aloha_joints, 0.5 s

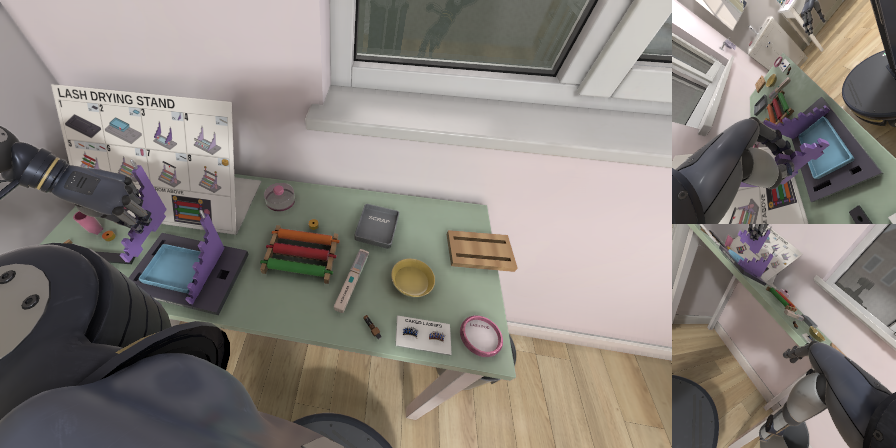R joints -38 62 -51 138 -56 -25 65, 149 -101 -9, 21 26 -94, 61 72 34, 96, tips 15 -13 123, 24 106 124, 6 106 125, -10 40 66, -21 40 59. L joints 93 126 -105 97 130 -75 -109, 216 573 139, 21 4 -98, -41 91 -5, 3, tips 15 -38 124, 24 -56 125, 6 -56 125, -10 -43 56, -22 -42 51. Torso joints 706. Base. Head 33 51. Camera 114 41 611, 52 34 -78, 54 -84 0
[1.621, 2.204, -1.824, 1.688, 2.260, -1.308, -1.905, 0.03, 0.015, -0.038, 0.124, 0.024, -0.056, 0.125, 0.006, -0.056, 0.125, -0.010, -0.043, 0.056, -0.022, -0.042, 0.051, -0.657, 1.085, -0.893, 2.405, -0.976, -0.428, 1.130, 1.00, 0.015, -0.013, 0.123, 0.024, 0.106, 0.124, 0.006, 0.106, 0.125, -0.010, 0.040, 0.066, -0.021, 0.040, 0.059, 0.706, 0.000, 0.000, 0.000, 0.575, 0.898]

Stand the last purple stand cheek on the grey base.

[1.676, 2.184, -1.996, 1.560, 2.260, -1.315, -2.115, 0.00, 0.017, -0.057, 0.117, 0.022, -0.048, 0.122, 0.006, -0.046, 0.120, -0.010, -0.044, 0.056, -0.022, -0.042, 0.051, -0.659, 1.084, -0.892, 2.405, -0.979, -0.427, 1.132, 1.00, 0.015, -0.012, 0.123, 0.024, 0.106, 0.124, 0.006, 0.106, 0.125, -0.010, 0.041, 0.065, -0.021, 0.040, 0.059, 0.706, 0.000, 0.000, 0.000, 0.572, 0.899]
